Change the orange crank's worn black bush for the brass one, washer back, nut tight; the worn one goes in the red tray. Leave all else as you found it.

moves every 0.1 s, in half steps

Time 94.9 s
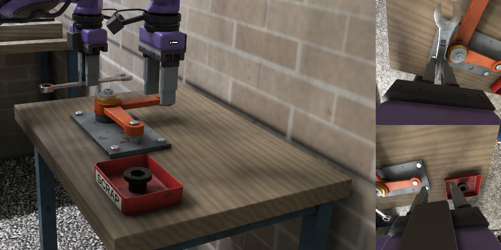C521 R491583488500600500549500413058e452520414 L447593542500600500561500421019e396548608

L460474378500488500500e545456437
L460486384500490500500e544468435
L464502395498490499500
L472524421
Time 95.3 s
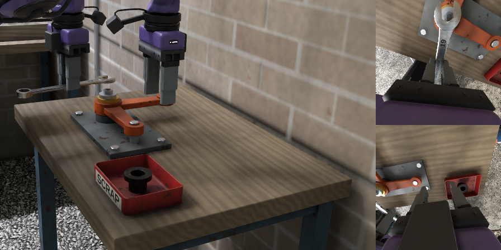C521 R491583487500600500549500413058e452520414 L440591521500600501566501425019e403542596

L485538457498496499500
L494538485
L500524500
hold
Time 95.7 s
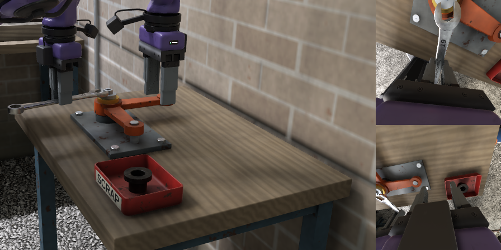C521 R491583487500600500549500413058e452520414 L438596516500600500567500426019e406544593

hold
hold
L502498505
L506498513
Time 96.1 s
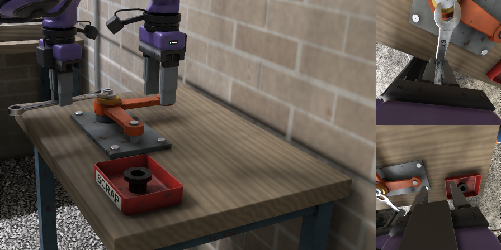C521 R491583487500600500549500413058e452520414 L438597516500600500567500426019e406545593

L511498518
L512498521
L514500522
L512500521
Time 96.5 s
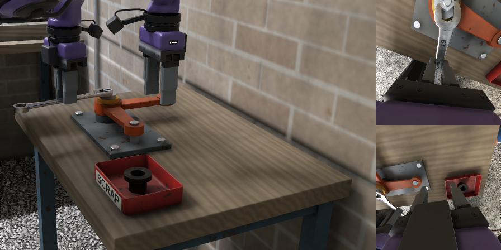C521 R491583487500600500549500413058e452520414 L440597519500600500567500426019e405545595

L511500518e494508511
L509498516e498510506
Le499506502
hold
